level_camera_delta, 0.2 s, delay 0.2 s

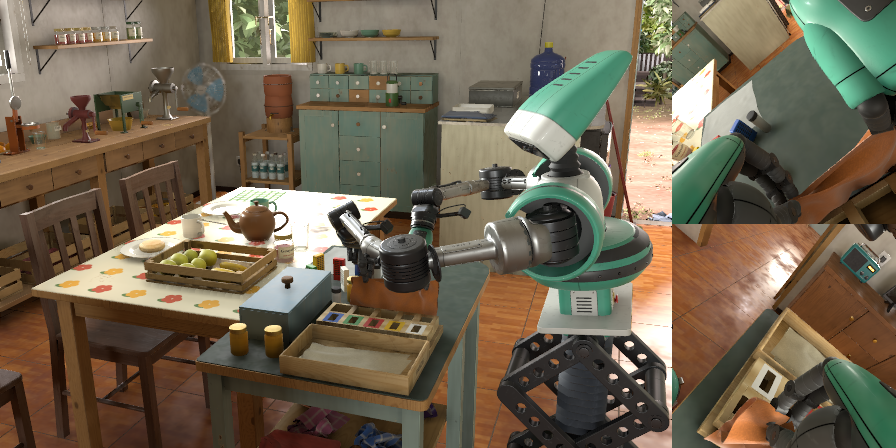R 201 664 1644, 0 100 1, -34 1 -94, 0, tips 19 41 123, 27 52 125, 6 45 125, -11 43 56, -22 42 51. L 60 663 1696, 1 100 0, -35 0 -94, 0, tips 18 -41 123, 22 -56 124, 7 -51 125, -10 -43 56, -22 -42 51. Base. Camera 1594, -1 29 96, 100 2 0

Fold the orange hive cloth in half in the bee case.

R472524447500500500500t501530485i493485492m497485490r500500500l500500500 L472524448500500500500t502470484i498514494m498517489r500500500l501501500 B500500500
